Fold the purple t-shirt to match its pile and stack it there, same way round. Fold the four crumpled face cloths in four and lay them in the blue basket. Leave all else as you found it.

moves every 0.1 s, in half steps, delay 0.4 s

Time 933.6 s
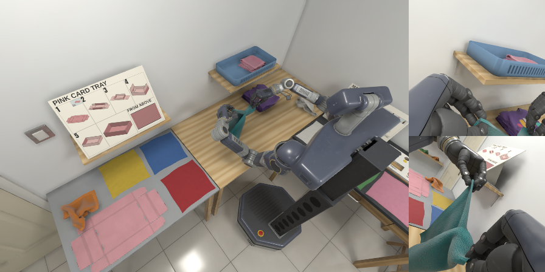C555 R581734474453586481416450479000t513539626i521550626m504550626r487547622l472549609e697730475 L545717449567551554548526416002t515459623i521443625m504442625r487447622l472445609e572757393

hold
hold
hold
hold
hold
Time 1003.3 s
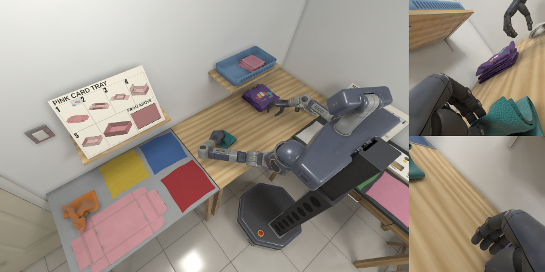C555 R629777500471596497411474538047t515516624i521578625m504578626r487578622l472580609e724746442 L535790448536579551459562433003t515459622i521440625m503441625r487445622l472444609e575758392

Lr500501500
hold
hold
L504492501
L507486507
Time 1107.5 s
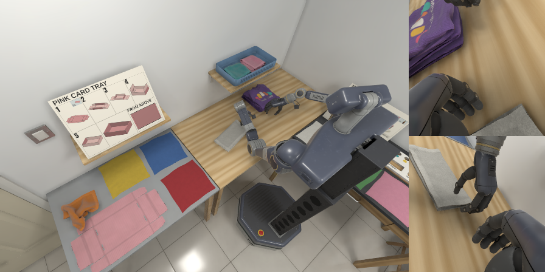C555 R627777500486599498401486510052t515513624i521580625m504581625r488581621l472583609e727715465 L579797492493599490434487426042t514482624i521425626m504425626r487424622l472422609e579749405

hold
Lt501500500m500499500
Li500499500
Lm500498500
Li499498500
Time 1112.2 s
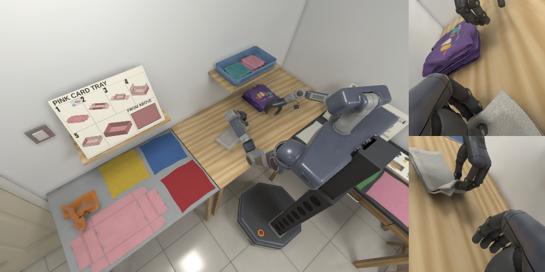C555 R627777500486599498401486511052t515513624i521580625m504581625r488581621l472583609e727715465 L571786483513598512436517425003t515460623i521442625m504441624r487445622l472443609e578758393

Lt501488496i500508498
hold
Lr500501500l500501500
Lt501487495i499509497m501505498
L500498497
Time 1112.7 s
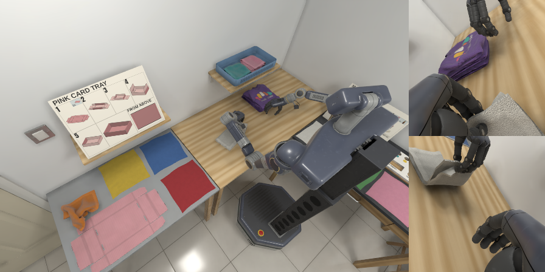C555 R627777500486599498401486510052t515513624i521580625m504581625r488581621l472583609e727715465 L567780478517597516438523425003t515460623i521442625m504442625r487446622l472444609e577759390

L499498496
hold
hold
hold
hold
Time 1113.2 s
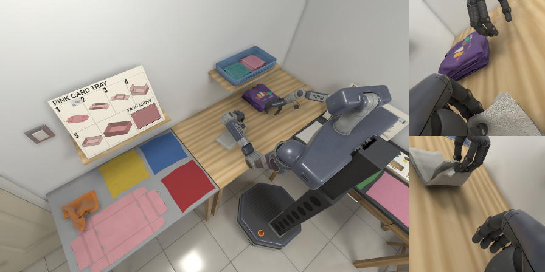C555 R627777500486599498401486511052t515513624i521580625m504581625r488581621l472583609e727715465 L567780478517597516438523425003t515460623i521443625m504442625r487447622l472445609e577759390

Ll500501500
hold
L499498496501500499500r500501500
L490492487504500496500
L480482477507498493500
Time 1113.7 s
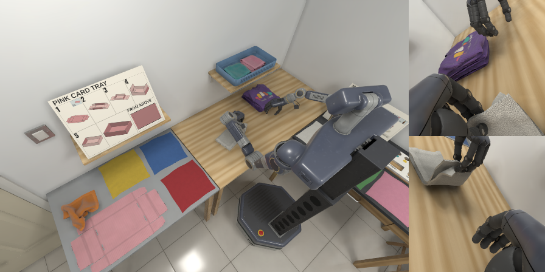C555 R627777500486599498401486511052t515513624i521580625m504581625r488581621l472583609e727715465 L567780478517597516438523425003t515460623i521443625m504442625r487447622l472445609e577759390

L475478469510498493500
L473482467510498493500
L473488467508496492500
L473490467511496492500
L473494467511498492500
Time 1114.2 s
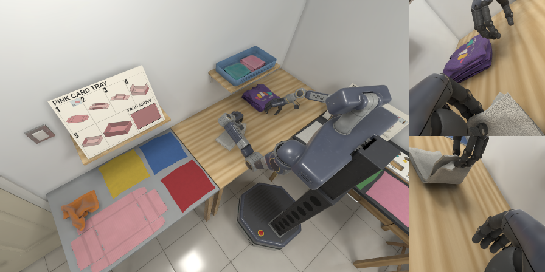C555 R627777500486599498401486511052t515513624i521580625m504581625r488581621l472583609e727715465 L564777475521596521440529426002t515460623i521443625m504442625r487448622l472446609e576761388

L473498467510498493500
L473500467510496493500
L475506466511498492500
L475510469511498492500
L476514470508498492500
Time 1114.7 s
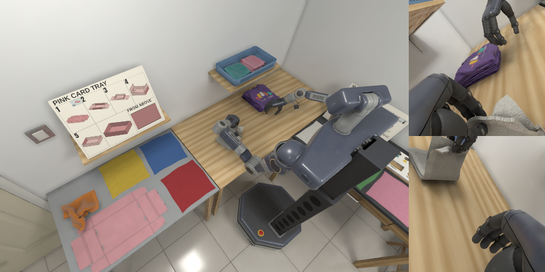C555 R627777500486599498401486511052t515513624i521580625m504581625r488581621l472583609e727715465 L556775466527591532445542428002t515459623i521442625m504442625r487448622l472446609e576763383

L476516470507498493500
L476518470508498494500
L477524472508498494500
L479526473508496494500
L482528476508498494500
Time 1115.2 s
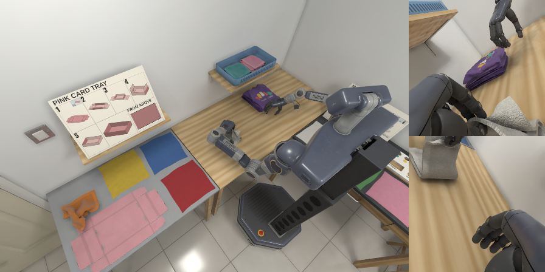C555 R627777500486599498401486511052t515513624i521580625m504581625r488581621l472583609e727715465 L549779458533585540450552431002t515459623i521442625m504442625r487448622l472446609e576764379

L483530477508498494500
L484532479507498496500m500505498
L483534480507498496500
L484536482506498497500
L487534484504498496500
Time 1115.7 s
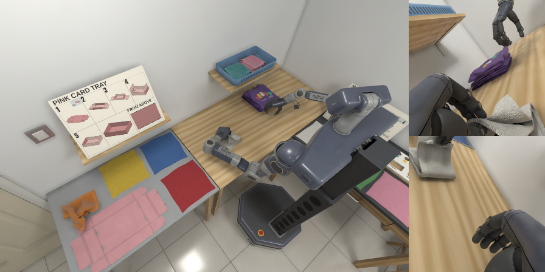C555 R627777500486599498401486511052t515513624i521580625m504581625r488581621l472583609e727715465 L544785453537580547455560434002t515459623i521442626m504442625r487448622l472446609e576765376

L493524490503500497500
L497508494
hold
hold
L504502499
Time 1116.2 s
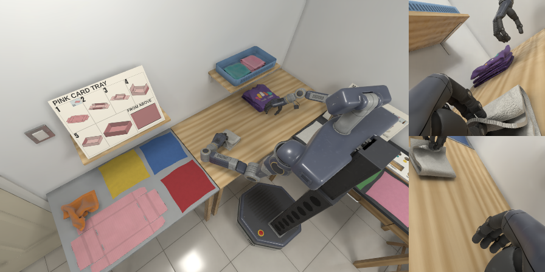C555 R627777500486599498401486511052t515513624i521580625m504581625r488581621l472583609e727715465 L541794449539576552458565436002t515459623i521442626m504442625r487448622l472446609e574765375

L504506499
L504508499
L504506499
L506500500t501493498i500507498m500504499r500498500l500498500
L504492501t500502500i500500499m500499499r500493500l500494500
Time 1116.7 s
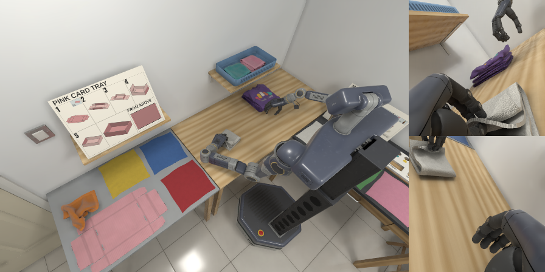C555 R627777500486599498401486510052t515513624i521580625m504581625r488581621l472583609e727715465 L541795449539577552457564436002t515459623i521442626m504442625r487448622l472446609e574765375

L503490503t500512502i500493500m500493500r501490500l500491500
L503492503t500514502i500492500m500492500l500489500
L501494501t500512501i500492500r500492500l500493500
L500496497t500505500i500497500m500498500l500494500
L494498489t500501500
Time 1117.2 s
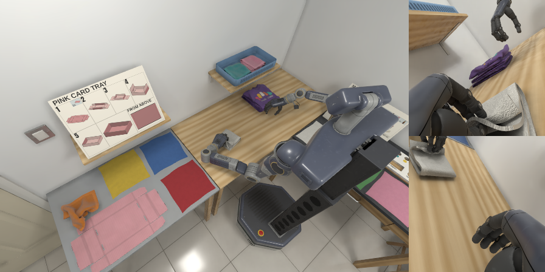C555 R627777500486599498401486510052t515513624i521580625m504581625r488581621l472583609e727715465 L542795450539577551457564436007t515462623i521441625m504440625r487442621l472441609e575765375

L490498482
L487498479t500499500
L486498477
L486498477
L487498479
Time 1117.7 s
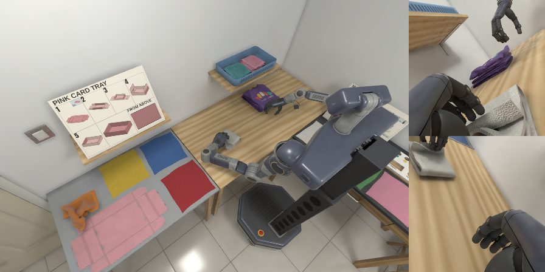C555 R627777500486599498401486511052t515513624i521580625m504581625r488581621l472583609e727715465 L541794448539577552458564436024t515473624i521434625m504434625r487434621l472432609e575766375

L487498479
L487496479t500503500i500498500m500498500r500497500l500498500
L489488480
L490480484t500504500i500496500m500496500r500496500l500496500
L493478484t500503500m500496500r500497500l500496500e499498507
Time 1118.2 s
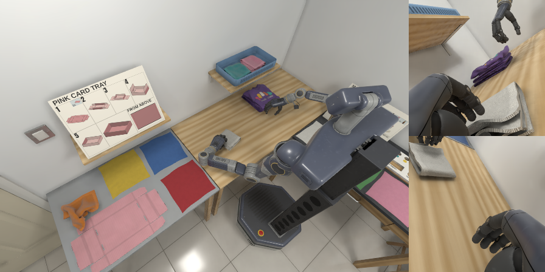C555 R627777500486599498401486511052t515513624i521580625m504581625r488581621l472583609e727715465 L537794442539576552457564436023t515472624i521434625m504434625r487434621l472431609e573765374

L493478484
Li500499500
Lr500499500
hold
hold
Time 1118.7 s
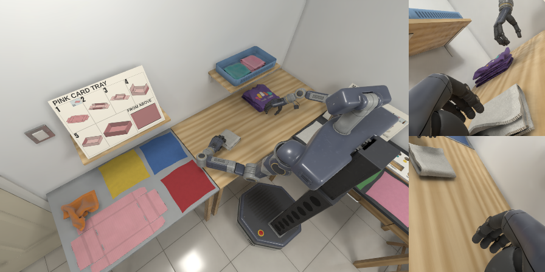C555 R627777500486599498401486511052t515513624i521580625m504581625r488581621l472583609e727715465 L535789438538577552457564436032t515477624i521430625m504429625r487429621l472427609e572765375

R475504486501490501500i500501500r500501500l500501500 L500488486499488499500
R449508475501482504500t500499500i500502500m500501500r500502500l500502500 L499480473497476497500t500501500i500499500
R439510470501478504500e453520530 L499478467496472496500
R441510469501478504500t500498500m500502500e453514530 L499478467496474496500
R441512469501478504500r500501500 L499480467496474496500
R439512470501478504500t500498500i500501500r500501500l500501500 L500480469496474496500
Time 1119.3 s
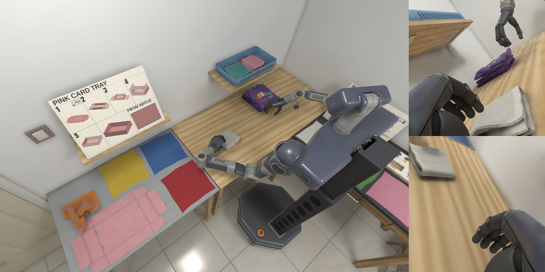C555 R623778498485599497401486505052t515513624i521580625m504581625r487581621l472583609e723718468 L535787437536577553462564433033t515477624i521429625m504429625r487428622l472426609e576767372

R441510472501478504500m500501500 L500478469496474496500
R441510469501478504500i500502500m500501500r500501500l500501500e442518521 L500478469496472496500
R441510469501478504500t500499500r500501500e441514520 L500478469496472496500
R442510470500478503500t500498500m500502500r500502500l501501500e438516517 L500478469496474496500t500501500m500499500r500499500l501499500
R441510472501478504500i500501500e436520513 L500480469496474496500
